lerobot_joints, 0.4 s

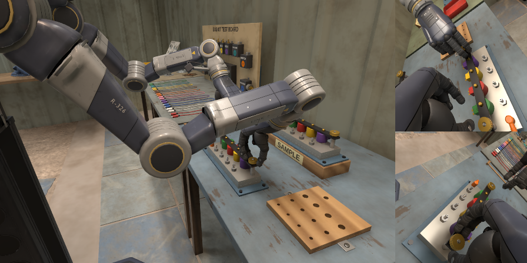R joints 1 41 2 58 35 -107 -97, 502 -122 83, 0 0 -100, -22 98 -1, 29, tips 15 25 124, 24 69 125, 6 68 125, -10 40 66, -21 39 60. L joints 28 50 -57 73 -110 80 128, 512 73 131, -1 1 -100, -18 98 1, 16, tips 15 -25 124, 15 -67 125, 6 -44 74, -10 -41 66, -21 -39 59. Torso joints 635. Base. Camera 192 -610 425, 28 87 -41, 94 -32 -5
{"right_j1.pos": 0.9, "right_j2.pos": 40.8, "right_j3.pos": 2.4, "right_j4.pos": 58.2, "right_j5.pos": 35.3, "right_j6.pos": -106.8, "right_j7.pos": -96.9, "right_grip.pos": 30, "right_thumb_x.pos": 14.9, "right_thumb_y.pos": 25.1, "right_thumb_z.pos": 124.0, "right_index_x.pos": 23.6, "right_index_y.pos": 68.8, "right_index_z.pos": 125.1, "right_middle_x.pos": 5.8, "right_middle_y.pos": 68.5, "right_middle_z.pos": 125.4, "right_ring_x.pos": -9.7, "right_ring_y.pos": 40.1, "right_ring_z.pos": 65.7, "right_little_x.pos": -21.4, "right_little_y.pos": 39.5, "right_little_z.pos": 59.6, "left_j1.pos": 28.1, "left_j2.pos": 49.8, "left_j3.pos": -57.0, "left_j4.pos": 72.7, "left_j5.pos": -109.8, "left_j6.pos": 80.0, "left_j7.pos": 127.9, "left_grip.pos": 16, "left_thumb_x.pos": 15.4, "left_thumb_y.pos": -24.9, "left_thumb_z.pos": 124.0, "left_index_x.pos": 15.3, "left_index_y.pos": -67.4, "left_index_z.pos": 124.9, "left_middle_x.pos": 6.2, "left_middle_y.pos": -44.0, "left_middle_z.pos": 74.0, "left_ring_x.pos": -10.2, "left_ring_y.pos": -40.7, "left_ring_z.pos": 66.2, "left_little_x.pos": -21.4, "left_little_y.pos": -38.6, "left_little_z.pos": 59.4, "t1.pos": 635.0, "forward.pos": 0.0, "left.pos": 0.0, "turn_left.pos": 0.0}

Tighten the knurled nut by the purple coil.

{"right_j1.pos": 3.8, "right_j2.pos": 56.6, "right_j3.pos": -25.7, "right_j4.pos": 33.4, "right_j5.pos": 49.3, "right_j6.pos": -112.5, "right_j7.pos": -128.7, "right_grip.pos": 30, "right_thumb_x.pos": 14.8, "right_thumb_y.pos": 25.3, "right_thumb_z.pos": 124.0, "right_index_x.pos": 23.6, "right_index_y.pos": 68.9, "right_index_z.pos": 124.9, "right_middle_x.pos": 5.8, "right_middle_y.pos": 68.6, "right_middle_z.pos": 125.4, "right_ring_x.pos": -9.8, "right_ring_y.pos": 40.2, "right_ring_z.pos": 65.3, "right_little_x.pos": -21.2, "right_little_y.pos": 39.5, "right_little_z.pos": 59.7, "left_j1.pos": 22.2, "left_j2.pos": 50.3, "left_j3.pos": -57.2, "left_j4.pos": 62.7, "left_j5.pos": -107.2, "left_j6.pos": 76.2, "left_j7.pos": 118.2, "left_grip.pos": 16, "left_thumb_x.pos": 15.4, "left_thumb_y.pos": -24.6, "left_thumb_z.pos": 123.3, "left_index_x.pos": 15.0, "left_index_y.pos": -67.8, "left_index_z.pos": 125.0, "left_middle_x.pos": 6.1, "left_middle_y.pos": -44.0, "left_middle_z.pos": 73.9, "left_ring_x.pos": -10.3, "left_ring_y.pos": -40.8, "left_ring_z.pos": 66.4, "left_little_x.pos": -21.1, "left_little_y.pos": -38.7, "left_little_z.pos": 59.4, "t1.pos": 636.2, "forward.pos": -0.2, "left.pos": -0.1, "turn_left.pos": 0.0}
